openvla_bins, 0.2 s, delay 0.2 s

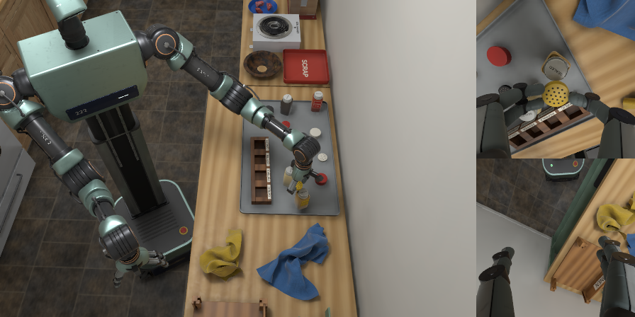R -289 337 1183, 1 55 83, 89 -39 25, 126, tips 0 -75 146, 12 74 147, -12 74 147. L 226 102 1515, 0 56 83, -61 66 -44, 32, tips 0 26 130, 12 -23 130, -12 -24 131. Base. Camera 2309, -1 -55 -83

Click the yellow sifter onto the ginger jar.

128 128 128 128 128 128 255 128 128 128 128 128 128 128 128 128 135 133 127 122 135 124 35 128 128 128 128 128 128 128 128 128 128 128 128
